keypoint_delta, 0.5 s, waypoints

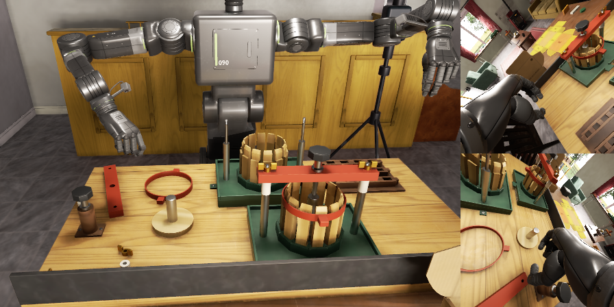R -291 496 933, 0 100 0, 83 0 -56, 21, tips 16 21 107, 17 70 108, 7 44 74, -10 40 66, -21 39 60. L 547 303 964, 0 100 0, 19 0 98, 19, tips 15 -29 125, 24 -64 126, 7 -64 126, -10 -40 66, -21 -39 60. Base. Camera 674, 0 46 89, 100 0 0

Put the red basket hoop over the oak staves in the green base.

R570659521496501482501501518t500502500i500501500m499500500r500501500l500499500 L500500500t500500500i500500500m500500500r500500500l500500500 B500500500
